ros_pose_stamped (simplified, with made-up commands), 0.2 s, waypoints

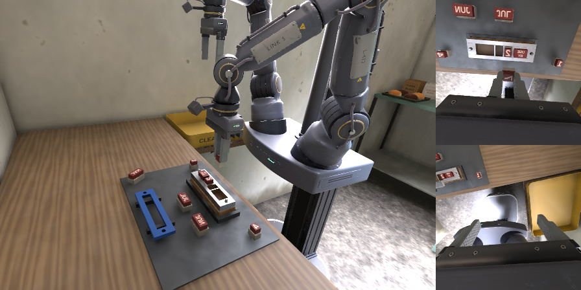R 351 -134 1202, 0 0 -100, 0 -100 0, 110. L 425 144 985, 0 0 -100, 10 -99 0, 19. Camera 690 661 1295, -40 -81 -43, -91 41 7
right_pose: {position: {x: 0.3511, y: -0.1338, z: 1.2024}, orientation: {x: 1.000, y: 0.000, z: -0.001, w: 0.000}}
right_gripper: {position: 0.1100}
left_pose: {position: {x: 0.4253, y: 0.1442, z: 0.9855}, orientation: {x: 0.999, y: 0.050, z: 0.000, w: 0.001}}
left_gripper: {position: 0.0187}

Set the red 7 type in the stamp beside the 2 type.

right_pose: {position: {x: 0.3512, y: -0.1337, z: 1.2024}, orientation: {x: 1.000, y: 0.000, z: -0.001, w: 0.000}}
left_pose: {position: {x: 0.4342, y: 0.1519, z: 0.9886}, orientation: {x: 0.962, y: 0.274, z: -0.001, w: 0.001}}
left_gripper: {position: 0.0000}
